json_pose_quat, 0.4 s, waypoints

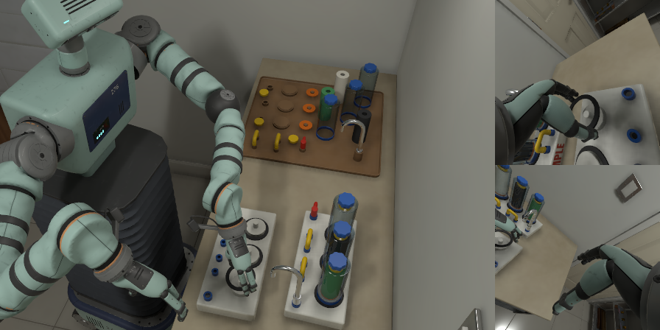R 470 -406 1127, 0 0 -100, 100 0 0, 81, tips 13 -10 103, 18 89 104, 3 90 105. L 533 -195 911, -1 1 -100, -77 64 2, 69, tips 13 -1 104, 18 -85 106, 4 -80 105. Base. Camera 764 -701 1906, -26 62 -74, 93 38 0
{"right": {"position": [0.470, -0.406, 1.127], "rotation": [0.002, -0.707, -0.707, 0.001], "gripper": 0.081, "thumb": [0.013, -0.010, 0.103], "index": [0.018, 0.089, 0.104], "middle": [0.003, 0.090, 0.105]}, "left": {"position": [0.533, -0.195, 0.911], "rotation": [0.001, 0.426, -0.905, -0.009], "gripper": 0.069, "thumb": [0.013, -0.001, 0.104], "index": [0.018, -0.085, 0.106], "middle": [0.004, -0.080, 0.105]}, "base": [0.000, 0.000, 0.000]}

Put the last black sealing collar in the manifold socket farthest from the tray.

{"right": {"position": [0.471, -0.404, 1.127]}, "left": {"position": [0.536, -0.197, 0.903], "rotation": [0.001, 0.424, -0.905, -0.002], "gripper": 0.065, "thumb": [0.013, -0.003, 0.105], "index": [0.017, -0.085, 0.106], "middle": [0.004, -0.078, 0.105]}, "base": [0.000, 0.000, -0.001]}
